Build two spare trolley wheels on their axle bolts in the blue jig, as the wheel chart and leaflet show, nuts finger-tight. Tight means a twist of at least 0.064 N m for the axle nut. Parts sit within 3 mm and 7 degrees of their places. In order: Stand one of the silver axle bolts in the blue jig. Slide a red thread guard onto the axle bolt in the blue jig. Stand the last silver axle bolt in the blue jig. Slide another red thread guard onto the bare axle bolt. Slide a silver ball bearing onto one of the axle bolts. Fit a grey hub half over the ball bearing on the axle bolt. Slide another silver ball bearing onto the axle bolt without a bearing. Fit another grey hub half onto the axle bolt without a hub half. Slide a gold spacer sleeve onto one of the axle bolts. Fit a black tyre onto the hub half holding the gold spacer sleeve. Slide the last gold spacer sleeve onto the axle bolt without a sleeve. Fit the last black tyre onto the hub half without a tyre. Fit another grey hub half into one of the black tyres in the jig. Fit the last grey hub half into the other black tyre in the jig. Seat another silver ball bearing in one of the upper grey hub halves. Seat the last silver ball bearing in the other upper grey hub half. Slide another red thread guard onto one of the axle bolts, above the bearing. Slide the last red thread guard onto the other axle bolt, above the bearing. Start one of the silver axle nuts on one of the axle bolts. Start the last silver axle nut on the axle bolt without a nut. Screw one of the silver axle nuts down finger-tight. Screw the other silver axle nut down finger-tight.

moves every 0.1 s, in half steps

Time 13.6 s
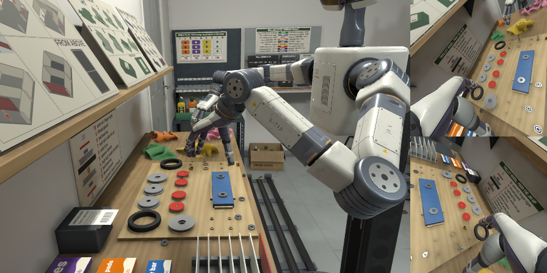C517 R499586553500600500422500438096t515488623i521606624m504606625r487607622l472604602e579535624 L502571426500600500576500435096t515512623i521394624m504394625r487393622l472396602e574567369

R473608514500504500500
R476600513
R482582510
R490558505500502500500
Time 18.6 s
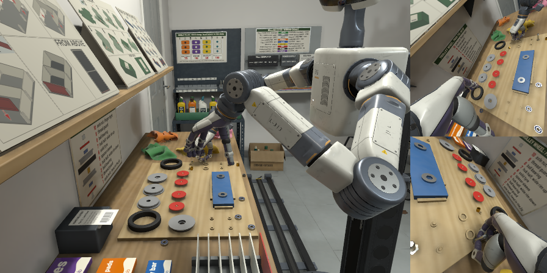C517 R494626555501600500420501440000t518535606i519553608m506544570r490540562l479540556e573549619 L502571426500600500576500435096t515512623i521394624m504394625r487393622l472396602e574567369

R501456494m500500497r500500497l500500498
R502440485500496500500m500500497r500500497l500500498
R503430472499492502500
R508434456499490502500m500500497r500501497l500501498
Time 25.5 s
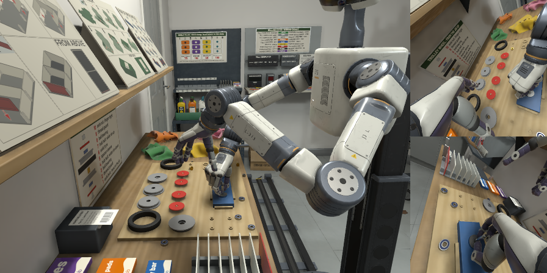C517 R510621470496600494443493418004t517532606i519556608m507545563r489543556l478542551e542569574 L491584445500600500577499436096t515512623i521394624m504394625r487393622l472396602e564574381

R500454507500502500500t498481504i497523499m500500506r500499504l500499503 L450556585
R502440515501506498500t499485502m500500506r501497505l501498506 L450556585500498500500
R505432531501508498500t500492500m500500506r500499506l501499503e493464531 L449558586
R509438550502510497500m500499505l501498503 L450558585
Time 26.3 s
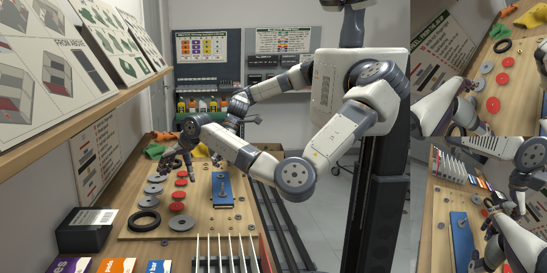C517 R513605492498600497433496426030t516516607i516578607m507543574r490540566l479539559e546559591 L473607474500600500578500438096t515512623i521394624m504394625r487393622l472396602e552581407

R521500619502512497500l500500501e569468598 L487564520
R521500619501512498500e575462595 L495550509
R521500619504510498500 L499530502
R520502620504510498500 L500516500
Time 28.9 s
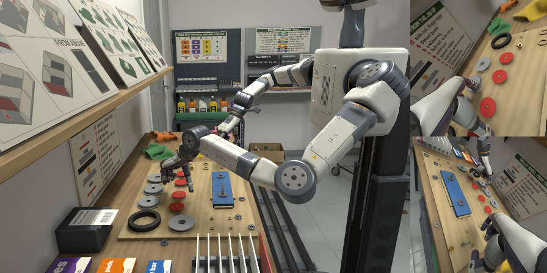C517 R523607546501600500420501440030t516516607i516578607m507543574r490540566l479539559e588539627 L472616476500600500579500438096t515512623i523395624m506394625r490460569l479462563e554584411

R500522500t501512499i501489500 L500512500498500499500t500487501i501514501m500512500
R500540500t500502499i500499499r500500499 L500518500t500487500i501511500m500512500
R498552499t500498500i500498500r500499500 L500518500t500495500i500504500m500505500
R498558499i500499500r500499500 L500522500t500495500i500503500m500505500
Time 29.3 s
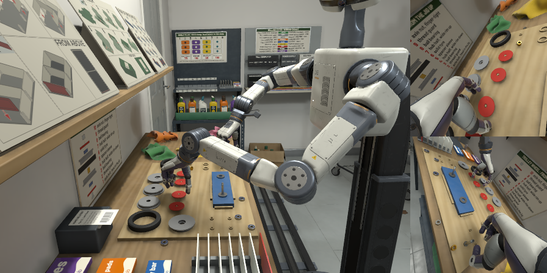C517 R523612546501600500420501440016t517525606i517569607m507543574r490540566l479539559e587542626 L472618476500600499579499438070t515496624i524412626m506409625r490460566l478461559e554585411

R499556497499500502500t500498500i501495500m500500499r500500499l500500499 L500524500t500496500i500501500m500501500
R501548498t500504500i500498500m500500501r500501500l501500500 L500524500t500492500i500503500m500503500r500500498l500500498
R500538500m500500501e491510495 L500520500t500498500i500501500m500501500r499500500l501500500
R500530500r500500501l500500501 L500512500t500501500m500502500r500500501
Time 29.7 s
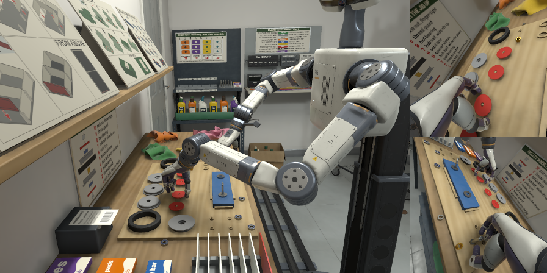C517 R522623546501600500420500440014t517526606i518565607m507543574r490540566l479539559e585546625 L472623476500600499579499438061t515490624i524415626m506413625r490460565l479461558e555586412

R499524502t500500499i500498500 Lt500496500i500505500m500506500l500500501
R500516500t501502499i501495499m500500498r500500498l500500498 L500504500t500490500i500511500m500512500
R500508500t501504500i501496500m499500500r500500499l501500500 Lt500499500i500500499m500501500
Ri500496501r500500501 Lt500494499i500502499m500502499r500500499l500500499
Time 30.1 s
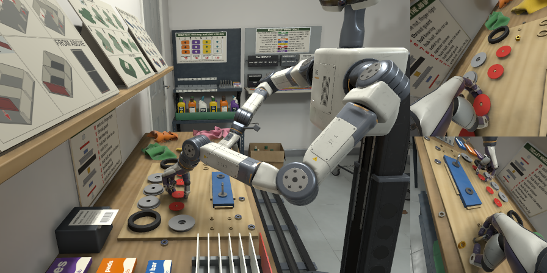C517 R522626546500600500420500440010t517528606i518562607m507543573r490540565l479539559e584547624 L472624476500600499579499438048t515485624i524422626m506421625r490460566l478461559e555586412

Rt500504501i500496501m500500501r500500501l500500501 Lt500490499i499504500m500504499r500500497l501500497
Rt500503500i500495500 Lt501487499i499507500m500507499
Rt500503500i501495500 Lr500500497l501499497
Rt500503500i501495500 Lt500489498i500507499m500505499r500500497
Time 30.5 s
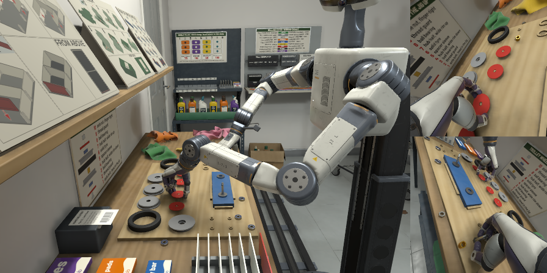C517 R522627546500600500420500440002t518533606i519557608m506543574r490540566l479539560e584547624 L472624476500600499579499438044t515481624i523422625m506422625r490460563l479461556e555586412

Rt500503500i501495500 Lr500500497l500500498
Rt500504500i500499500 L501490498m500505499r500500497l500500498
Rt500501499i500498498 L503476499r500500497l500500498
Rt500503498i500496497m500500497r500500498l500500498 L508454498
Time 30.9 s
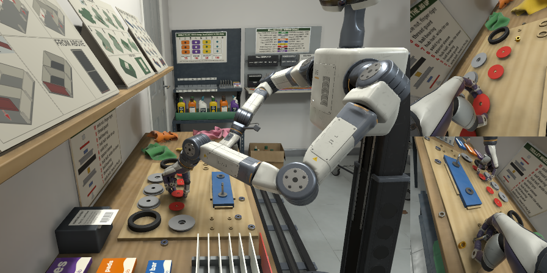C517 R522627546500600500420500440000t518535607i519555609m506543574r490540566l479539560e584547624 L473622476500600499579499438043t515481624i524423625m506423625r491460559l479460554e555586411

Rt501504497i501493496r500500497l501500497 L515438498r500499498l500499498
R500490500m500500497r500500497 L533432492
R501476498t501506498i501493497m500500497r500500497l501501497 L551438489
R499454494500496500500m500500497r500500497 L576456483t502489498r499499499l500499499
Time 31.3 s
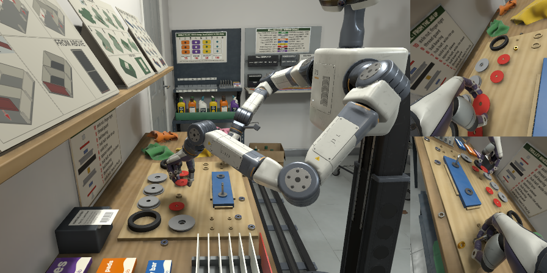C517 R522626546501600500420500440000t518535606i519553608m506543571r490540563l479539557e585546624 L477612475500600499579500438043t515481624i524423625m506423625r491459558l479459552e556584407

R496440488499490502500m500500497r500500497l500500498 L591470481
R491432473499482502500m500500497r500500497l500500498 L602488478
R487434459498476503500 L600496479r500499499
R481444439496474502500m500500497r500501497l500501498 L586502482
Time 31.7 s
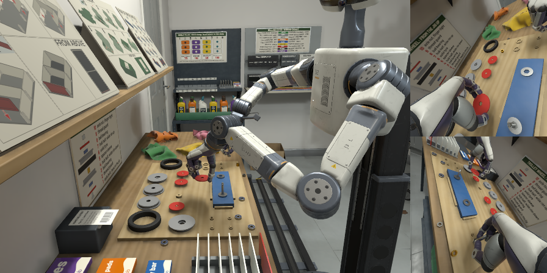C517 R521613541499600499427499432000t518535606i519553608m507544567r490540559l479540554e583543625 L497607471499600499579500438043t516481624i524422625m506423625r490458557l478458551e565588398

R477460427496474502500 L562502487
R471478410497474501500 L536502491
R467490400497472501500m500501498r500501499l500501499e410528447 L517500496
R468502396496472502500e412528441
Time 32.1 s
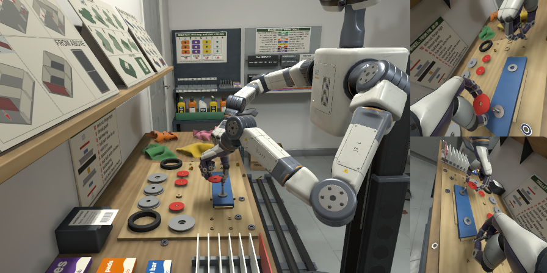C517 R516607525499600497440497420000t518535606i519553608m507544564r490541557l478541552e570547618 L505607469500600499579500438043t516481624i524422625m506423625r490458556l478458551e571589393

R467510400496474502500
R475528422496476502500m500501499r499501499l500501499
R482544445498478503500
R491550469498484503500
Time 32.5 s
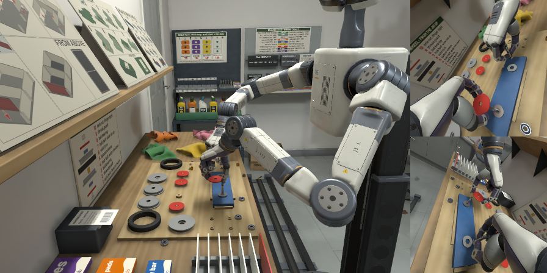C517 R511612509498600495455494411000t518535606i519553608m507545563r490542556l478542551e557552607 L506607469500600499579499438043t516481624i524422625m506423625r490458556l478458551e570589393

R495546485499490502500
R499528494
R500514500
hold
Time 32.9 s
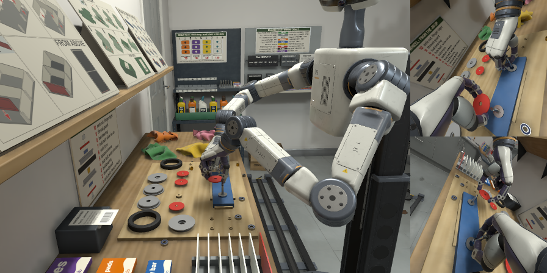C517 R510618507497600494459494409000t518535606i519553608m507545562r490542556l478542551e556555604 L505607469500600499579499438043t516481624i524422625m506423625r490458556l478458551e570589393

hold
R500500500 Lt500490498i499507499r500499500
hold
hold
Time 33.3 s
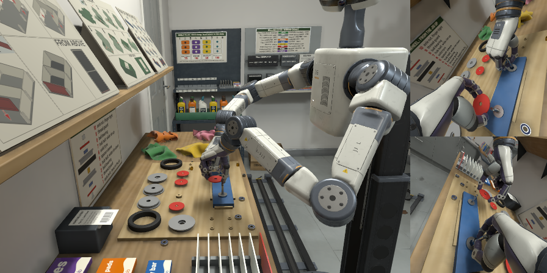C517 R510618507497600494458493409000t518535606i519553608m507545562r490542556l478542551e556555604 L506607469500600499579499438043t515481624i524423625m506423625r490457556l478458551e570589393

R500504500497502501500
R500506500
R500512500
R500514500
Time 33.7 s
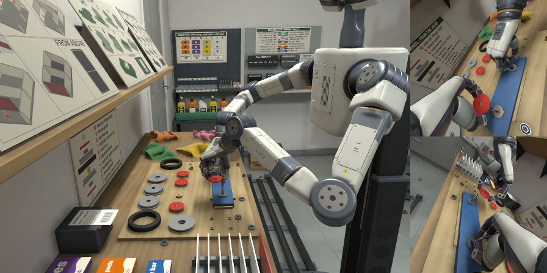C517 R510620507497600493458492410000t518535606i519553608m507545562r490542556l478542551e556556605 L506607469500600499579499438043t515481624i524423625m506423625r490457556l478458551e570589393

R501514498
R500510500
R501506498500494500500
R500504500500490500500
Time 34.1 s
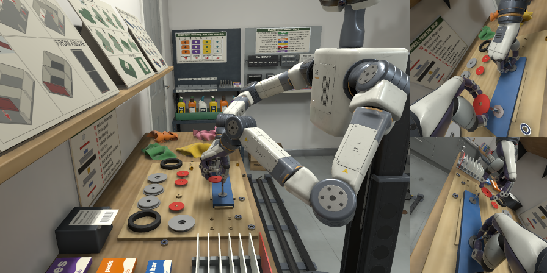C517 R510622507497600493460492409000t518535606i519553608m507545562r490542556l478542551e556557604 L506607469500600499579499438043t515481624i524423625m506423625r490457556l478458551e570589393

R500502500498502499500
R500502500498516499500
hold
R502502501500502500500e497494501
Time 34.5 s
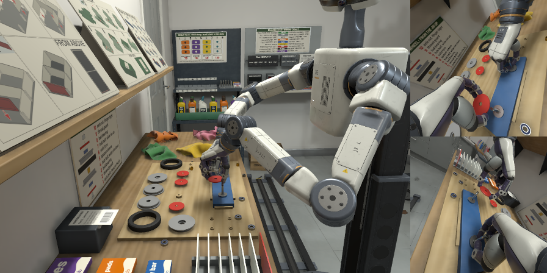C517 R510622507497600492454492411000t518535606i519553608m507545562r490542556l478542551e557558604 L506607469500600499579499438043t515481624i524423625m506423625r490457556l478458551e570589393

R499500502500488500500
R497500501500482500500
R496500500500496500500
R496500500500512500500
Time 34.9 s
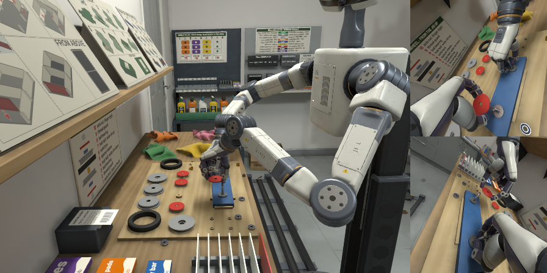C517 R510622507498600492459492409000t518535606i519553608m507545562r490542556l478542551e556556604 L506607469500600499579499438043t515481624i524423625m506423625r490457556l478458551e570589393

R499500497500516500500
Rt499505498i501494496r500501500
R502500497500490500500t499504498i501495497
R504502498500480500500t500504498
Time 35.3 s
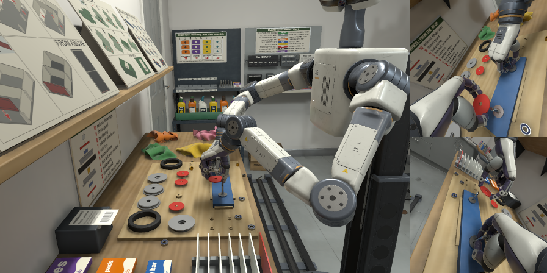C517 R510622507497600492456492410000t517535606i519553608m507545562r490543556l478542551e556557604 L506607469500600499579499438043t515481624i524423625m506423625r490457556l478458551e570589393

R502500501500492500500
R501500503500510500500
R501500503500516500500
R499502502500512500500
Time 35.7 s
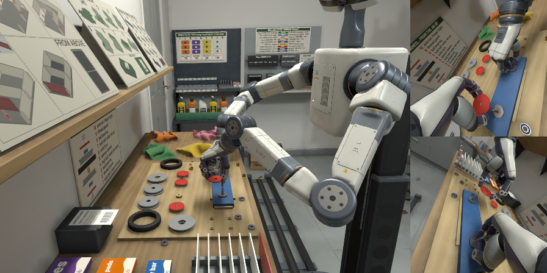C517 R510622507497600492455492411000t517535606i519553608m507545562r490543556l478542551e556557604 L506607469500600499579499438043t515481624i524423625m506423625r490457556l478458551e570589393

R498502499500494500500
R498502499500482500500
R498502499500488500500e489484498
R500502500500502500500
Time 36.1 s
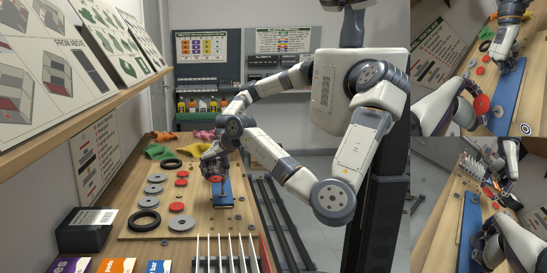C517 R510623507498600492460492409000t517535606i519553608m507545562r490543556l478542551e555555604 L506607469500600499579499438043t515481624i524423625m506423625r490457556l478458551e570589393

R500502500500508500500
Lt502489499
hold
hold
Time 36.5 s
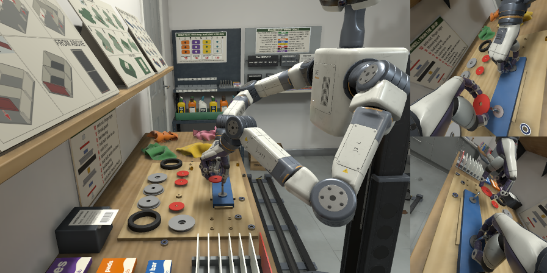C517 R510623507497600492458492410000t517535606i519553608m507545562r490543556l478542551e555555604 L506607469500600499579499438043t516481624i524423625m506423625r490457556l478458551e570589393

L504502500
R500502500t500503499i501496498 L513504501
R500502500500504500500t500501499i500499499 L527508502501500498500
R500502500500508500500t500499500i500501500 L532510501
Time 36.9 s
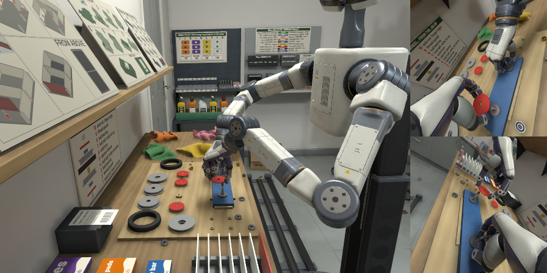C517 R510623507497600492456492410000t517535606i519553608m507545562r490543556l478542551e555556604 L509608470501600500579499438043t516481624i524423625m506423625r490457556l478458551e572590393

R500500500t500496501i499503500 L527512502
R500498500t500498500i500501500 L514512499
R498488499t500497500i500502500 L504510500
R498474499500502500500t500492501i499512500m500499504r500499502l500499501 L500508500t500489498i498507499
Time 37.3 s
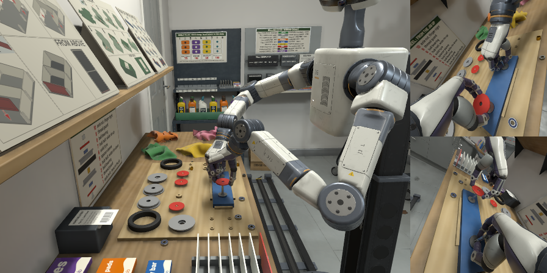C517 R510622507497600492454492411005t517531606i519556608m507545563r490543556l478542551e556556604 L512610469501600500579499438043t516481624i524423625m506423625r490457556l478458551e575591392

R497452501501506498500t500495500i499511499m500499506r500499504l501497503 L497506501
R495438504501512498500t500498500m500500506r500497505l501498506 L497504501
R480430509501522498500m500500506r500499506l501499504 L498504499502500501500
R463434515504528498500m500499505 L500504500
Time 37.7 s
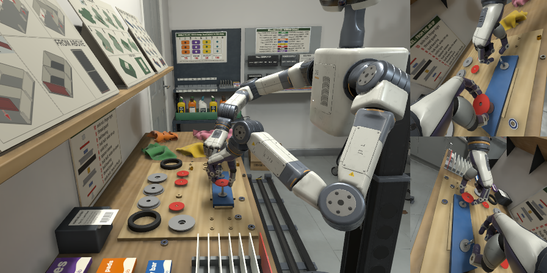C517 R509612508497600493448493415013t517527607i518566608m507545570r490540562l478540556e556552606 L511610470501600500579499438043t516481624i523423625m506423625r490457556l478458551e575591392

R439452523504532498500m500499504r500501503l500500502 L500504500
R418472530504534498500r500500502 L500504500
R403490536502534497500l500500502e479488485
R394496538504534498500r500499501
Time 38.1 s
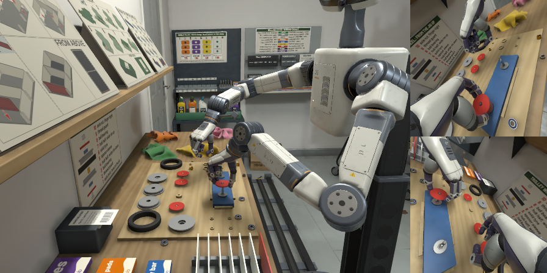C517 R492605514498600496428496430013t517527607i518566607m507544574r490541565l478540558e553550604 L511611470500600500579500438043t516481624i523423625m506423625r490457556l478458551e576591392

R396504539504534498500m500500501r500499501
R405514536504534498500l501500501
R427532528504532498500
R448546520504528498500l500499501
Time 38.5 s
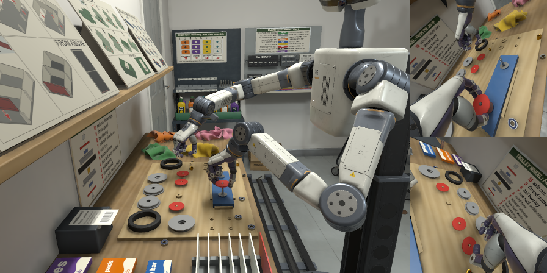C517 R475608520500600499415499448013t517527607i518566607m507543574r490540566l479540559e548550599 L511611470500600500579500438043t516481624i523423625m506423625r490457556l478458551e576591392

R474552512503520499500 Lt499489498i500506499
R488544504502512501500
R497530501
R498514499
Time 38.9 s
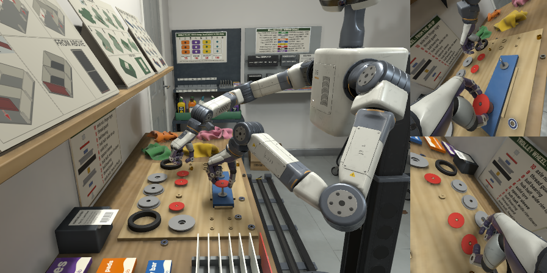C517 R473616522500600499411500454013t517527607i518566607m507543574r490540566l478539560e547555596 L511611470500600500579500438043t514481624i524423625m506423625r490457556l478458551e576591392

hold
hold
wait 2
Rt500498504i499504506m499500504 Lt502489499
Rt500488513i500516515m498505522
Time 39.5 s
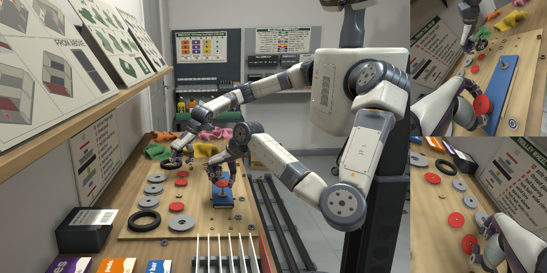C517 R473616522500600500411500454014t517527608i517568609m506543575r490540566l478539560e547555596 L511611470500600500579500438043t514481624i524423625m506423625r490457556l478458551e576591392

Rt501473517i501530516m498528543
Rt499471513i505532509m501552543
Rt499474503i502519501m503552526
Rt497486499i504507500m501535507
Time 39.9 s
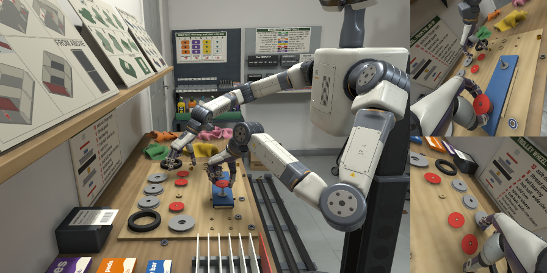C517 R473616522500600500411500454093t517492624i521605624m507595626r490540566l478539560e547555596 L511611470500600500579500438043t515481625i524423625m506423625r490457556l478458551e576591392

Rt498493498i503502500m500517500
hold
Rt500507501i501495501m500494499
R500506500t500513501i500486501m500489500 L500508500
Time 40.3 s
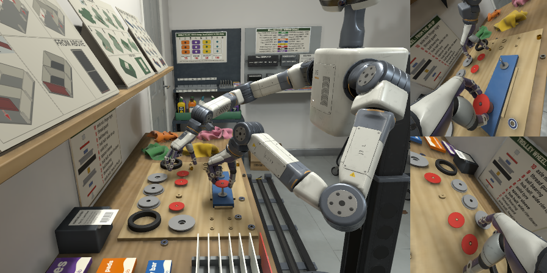C517 R473616522500600500411500454094t515493624i524602625m506601625r490540566l478539560e547555596 L511611470500600500579500438043t515481625i524423625m506423625r490457556l478458551e576591392

R502512501t500515501i500486501m500488500 L500518500
R502518501501502498500t500512500i500489500m500488500 L500530500
R500518500t500503500i501500500m500497500 L500534500
R500520500t500508500i500496500m500494500r500501498l501501498e498502496 L500536500
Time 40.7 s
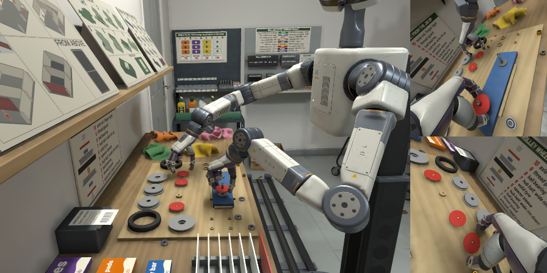C517 R473619522501600500411501455069t515505624i524589626m506590625r490540566l478539560e547556595 L511616470501600500579500438043t515481625i524423625m506423625r490457556l478458551e578592392

R500522500t500503500i500500499m500499500r500501500l501500500 L500532500
R499524502t500507500i500497500m500497500r500500499l501500499 L500522500
R500522500t500498500i500498500r500500501l500500501 L500510500t501491499i499505500m501503500
R500514500i500498500 L500502500500496500500t500497500i500502500m500501500
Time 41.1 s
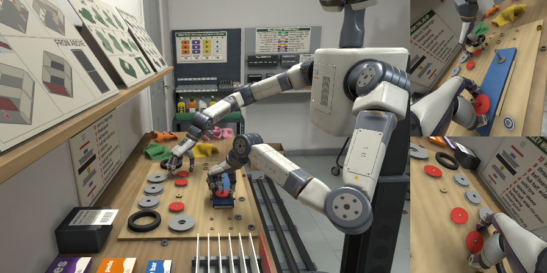C517 R473624522501600500411501455062t515509625i524587625m506587625r490540565l479539559e547557594 L511621470500600500579500438044t515482625i524422625m506423625r490457556l478458551e579593392

Rt500505500i500495500m500494500 L500500500500494500500t500501500i500499500m500499500
R500502500t500511500i500488500m500488500 L502498501500494500500t500503500i500497500m499497500
R500504500t500501500i500499500m500499500 L500496500t500505500i500495500m500495500
Rt500504500i500497500m500498500r500500499l500500499 L500486500t500511500i500490500m500491500r500502503l501502502
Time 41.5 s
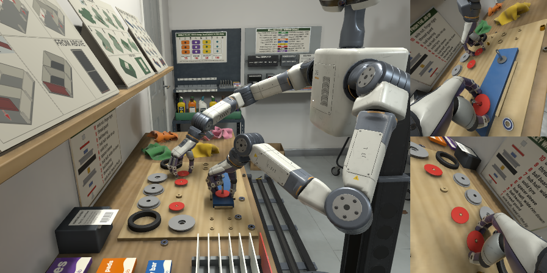C517 R473624522501600500411501455051t515514625i524581626m506581625r490540566l479539560e547558594 L511620470501600500581500441052t515486625i524418625m506419625r490457556l478458551e580594392

Rt500509499i500495500m500496499r500500497l500500497 L500476500500502500500t500509500i500494500m500494500r500503504l501503503
Rt501513498i499492499m500492498l501500497 L500464500499508502500t500505499m500497500r500502507l500501504
Rr500500497 L500458500498516503500l500501503
Rt501510498i499492499m500494499r500500497l501501498 L503458499499526506500r500500504
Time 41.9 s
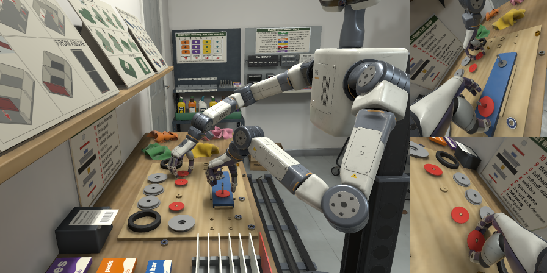C517 R473624522501600500411501455044t515518624i523578625m506577624r490540562l479539556e547558594 L511613470499600499576500435064t515493624i524413625m506414625r490460563l479461556e577592392

R500498500m500495500l500500498 L504460500499534506500r500500502l500500502
R500488500r500500497l500500498 L508466498498538508500r500500502l500500502
R503472499i500494499l500500498 L512470500498540508500
R509452496500498500500t501511498r500501497l500501498 L519478500498540508500l500500502
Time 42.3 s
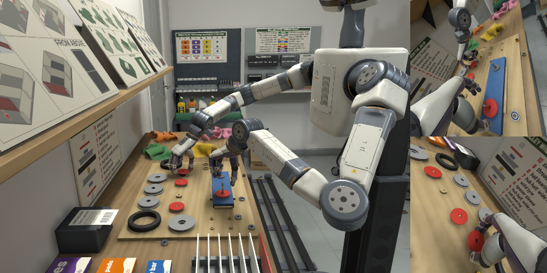C517 R473621522501600500411501455044t515518624i524577625m506577625r490540559l479540554e547557595 L513607470493600499558503418064t515493624i524413625m506414625r490460566l478461558e574587387

R519438493 L524484499498540508500
R533434488500496500500t501511499r500501498l500501498 L530488497498538508500l501500502
R552438480500494500500 L535492496498538508500
R574456471500492500500e512484522 L537498497498540508500
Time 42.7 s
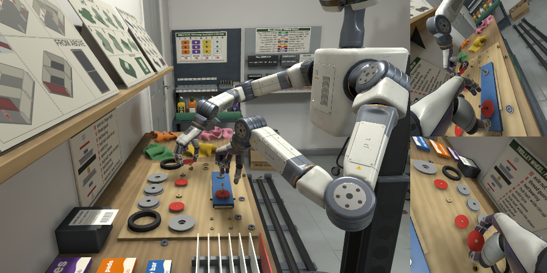C517 R480609519500600500412500452044t515518624i524577625m506577625r490541557l478541551e548553598 L519605469487599499535504406064t515493624i524413625m506414625r490460566l479461560e574584383

R589472466500492500500r499501499l500501499e514490520 L536504499498540508500
R601488461e514500516 L532512498496540507500
R600496463501494498500 L527516498498538508500
R586500466 L520520498498540508500
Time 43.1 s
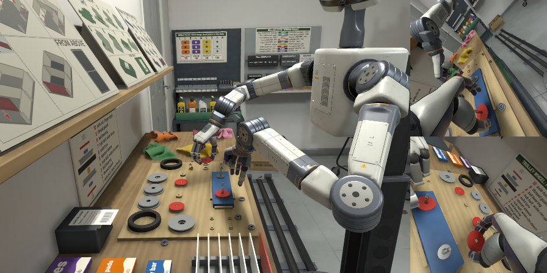C517 R499607512500600500414500448044t515518624i524577625m506577625r490542556l478542551e551552601 L524607469482598501509503400064t515493624i524413625m506414625r490460566l479461560e576581379

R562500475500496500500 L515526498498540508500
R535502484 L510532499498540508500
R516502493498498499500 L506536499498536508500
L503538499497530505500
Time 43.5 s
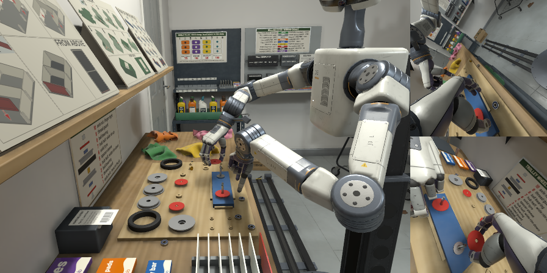C517 R506607509500600500415500447044t515518624i524577625m506577625r490542556l478542551e552554601 L526612469478597504486501401064t515493624i524413625m506414625r490460566l479461560e576580378

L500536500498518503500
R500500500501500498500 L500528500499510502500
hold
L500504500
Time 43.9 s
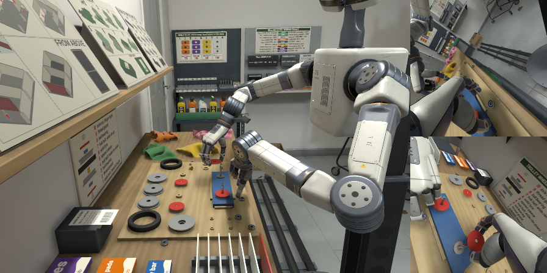C517 R506607509501600500415501447044t515518624i524577625m506577625r490542556l478542551e552554601 L526617469477597506477500403064t515493624i524413625m506414625r490460566l479461560e576581379

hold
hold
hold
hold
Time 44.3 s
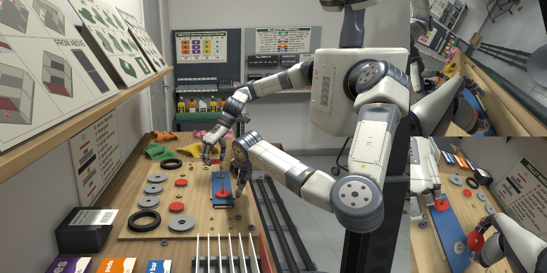C517 R506607509501600500415501447044t515518624i524577625m506577625r490542556l478542551e552554601 L526617469477597505477500403064t515493624i524413625m506414625r490460566l479461560e576581379

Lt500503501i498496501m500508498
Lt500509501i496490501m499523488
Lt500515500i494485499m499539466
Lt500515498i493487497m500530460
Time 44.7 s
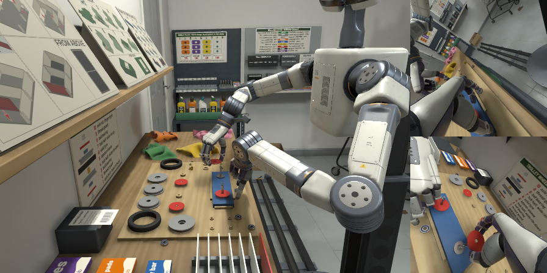C517 R506607509501600500415501447044t515518624i524577625m506577625r490542556l478542551e552554601 L526617469477597505477500403066t515506625i519400625m505448601r490460566l479461560e576581379

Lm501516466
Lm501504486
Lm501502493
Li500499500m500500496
